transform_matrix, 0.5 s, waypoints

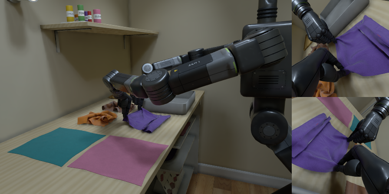R 586 -100 848, 8 -2 -100, 5 100 -1, 0, tips 15 43 126, 16 55 127, 6 45 62, -10 43 56, -22 42 51. L 598 44 849, 9 1 -100, -2 100 1, 0, tips 15 -39 125, 17 -53 126, 6 -45 63, -10 -43 56, -22 -42 51. Base. Camera 77 939 1191, 40 -89 -24, -91 -41 -2
right matrix: -0.995 0.049 0.084 0.586 0.047 0.999 -0.016 -0.100 -0.085 -0.012 -0.996 0.848; gripper: 0.000; thumb: 0.015 0.043 0.126; index: 0.016 0.055 0.127; middle: 0.006 0.045 0.062; ring: -0.010 0.043 0.056; little: -0.022 0.042 0.051
left matrix: -0.996 -0.022 0.088 0.598 -0.021 1.000 0.012 0.044 -0.088 0.010 -0.996 0.849; gripper: 0.000; thumb: 0.015 -0.039 0.125; index: 0.017 -0.053 0.126; middle: 0.006 -0.045 0.063; ring: -0.010 -0.043 0.056; little: -0.022 -0.042 0.051
base: 0.000 0.000 0.000

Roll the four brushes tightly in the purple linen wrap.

right matrix: -0.980 0.049 0.190 0.570 0.046 0.999 -0.023 -0.098 -0.191 -0.014 -0.981 0.862; thumb: 0.019 0.075 0.110; index: 0.023 0.021 0.109; middle: 0.006 0.045 0.063; little: -0.021 0.041 0.051
left matrix: -0.981 -0.022 0.195 0.580 -0.020 1.000 0.014 0.049 -0.195 0.010 -0.981 0.866; thumb: 0.018 -0.069 0.112; index: 0.022 -0.023 0.110; ring: -0.010 -0.042 0.056; little: -0.021 -0.042 0.051
